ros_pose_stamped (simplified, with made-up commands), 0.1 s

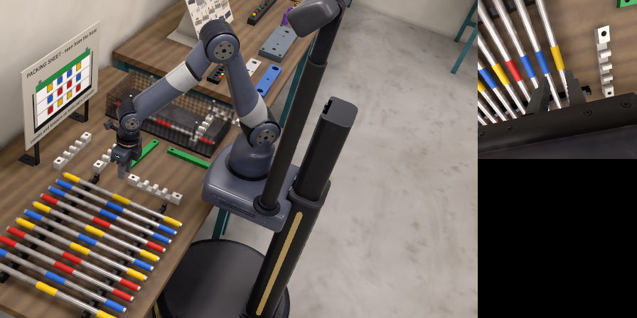R 391 267 958, 0 1 -100, 0 -100 -1, 27. Base. Camera -166 1386 2137, 14 -76 -64, -91 -35 21
pose: {position: {x: 0.3914, y: 0.2674, z: 0.9582}, orientation: {x: -1.000, y: -0.002, z: -0.002, w: 0.003}}
gripper: {position: 0.0267}
base: {forward: 0.0000, left: 0.0000, turn_left: 0.000}

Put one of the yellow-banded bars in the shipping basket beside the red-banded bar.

pose: {position: {x: 0.3911, y: 0.2675, z: 0.9506}, orientation: {x: -1.000, y: -0.002, z: -0.002, w: 0.003}}
gripper: {position: 0.0307}
base: {forward: 0.0000, left: 0.0001, turn_left: 0.000}
